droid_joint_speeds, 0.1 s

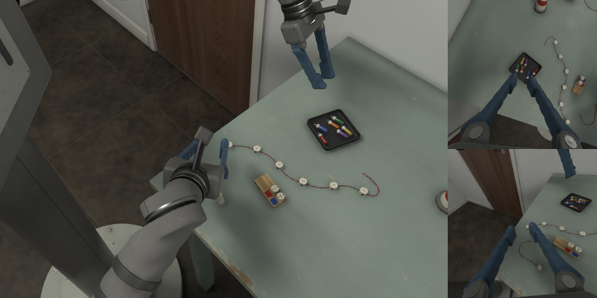R joints 23 27 -40 123 -136 74 -45, 419 64 927, 15 85 -50, 99 -17 0, 32. L joints 57 48 -52 94 -137 85 -22, 660 259 937, 43 -28 -86, -55 -83 -1, 24. Camera 479 -395 1572, -4 57 -82, 100 5 -2

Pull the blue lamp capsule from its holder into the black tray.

[0.00, 0.00, 0.00, 0.00, 0.00, 0.00, 0.00, 0.75, -0.03, 0.03, 0.02, 0.04, 0.00, -0.04, 0.03, 0.80]
